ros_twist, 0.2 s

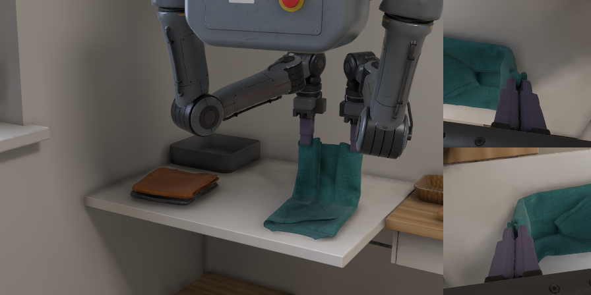R 442 -56 163, 8 0 -100, -100 0 -8, 5. L 442 79 164, 7 1 -100, 100 0 7, 6. Base. Camera -1229 -469 603, 87 42 -26, 43 -90 1

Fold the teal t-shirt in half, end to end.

right_twist: {linear: {x: -0.107, y: 0.000, z: 0.041}, angular: {x: 0.01, y: -0.17, z: 0.00}}
right_gripper: {position: 0.003}
left_twist: {linear: {x: -0.109, y: 0.002, z: 0.044}, angular: {x: -0.02, y: -0.17, z: 0.00}}
left_gripper: {position: 0.004}
cmd_vel: {linear: {x: 0.000, y: 0.000}, angular: {z: 0.00}}
